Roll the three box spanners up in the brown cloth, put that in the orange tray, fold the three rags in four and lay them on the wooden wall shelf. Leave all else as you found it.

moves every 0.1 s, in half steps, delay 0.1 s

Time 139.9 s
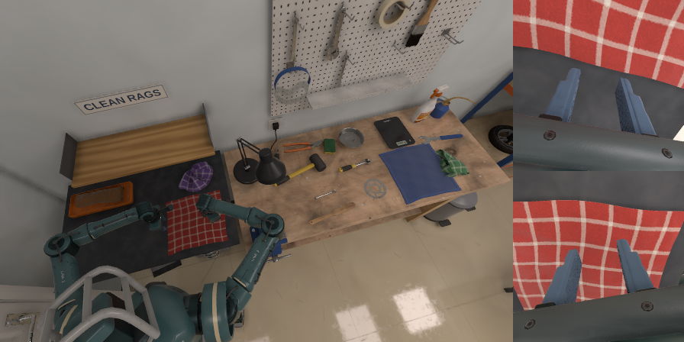C562 R437788342500600506544505410040e504725308 L372794332500600500524500403040e309723293

R509562531494526500500 L515530508
R507550522496520499500 L509522504
R502530515498512500500 L506512501
R500512506 L502504500
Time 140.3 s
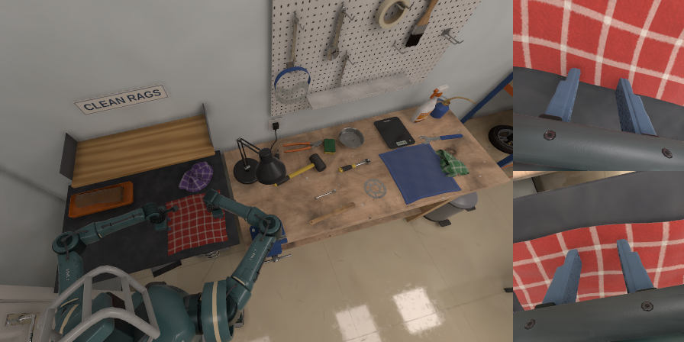C562 R440800349500600501526501403040e502730309 L375801334500600500524500403040e313726295

R500504502500502500500
hold
L500500500
hold
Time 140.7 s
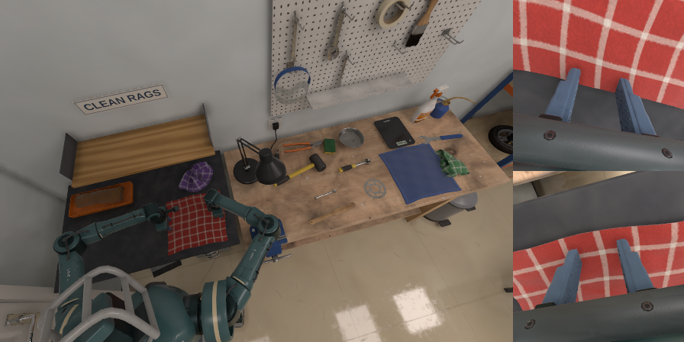C562 R440802350500600500523500403040e501731309 L375801334500600500524500403040e313726295

R500502498 L500504500
R500506498 L500508500
R500514498 L500514498500500502500
R500518498500498500500 L500518498
R500514498 L500516500
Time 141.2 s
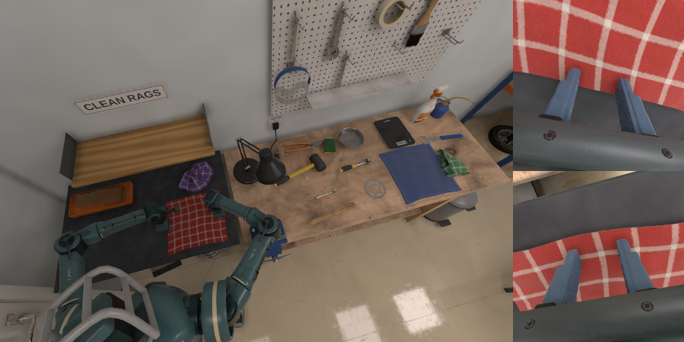C562 R440803349500600500523500403040e501732309 L375803334500600500524500403040e314727295

R500508500 L500510500
R500504500 L500504500
L500502500
hold
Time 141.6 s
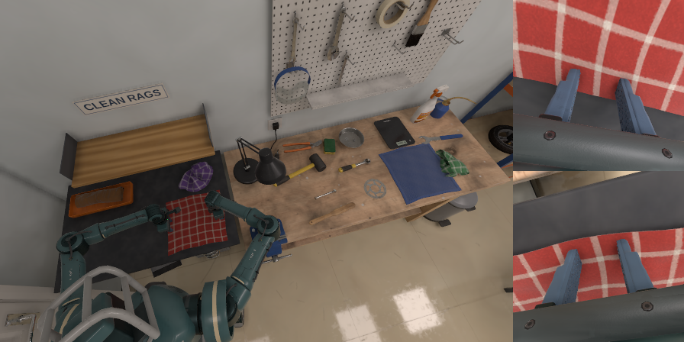C562 R440806349500600500524500403040e500733309 L375805333500600500524500403040e314728295

hold
R500502500 L500502500
R500506500 L500504500
R500508500
R500508500498500501500 L500506500
